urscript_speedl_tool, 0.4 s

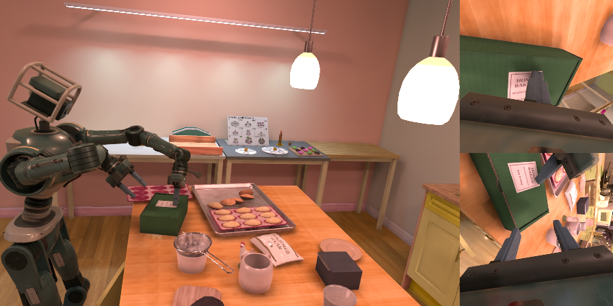R -326 557 1297, 76 65 -4, 64 -76 -3, 60. L -183 635 1367, -4 90 -43, -6 -43 -90, 0. Base. Camera 730, 2 28 96, 100 -8 0

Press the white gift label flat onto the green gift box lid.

speedl(in_tool([-0.002, 0.000, -0.002, 0.00, 0.00, 0.00]), a=5) # right
rq_move(115) # right
speedl(in_tool([-0.004, 0.001, -0.029, 0.00, 0.00, 0.00]), a=5) # left
rq_move(255) # left
set_base([0.000, 0.000, 0.000])
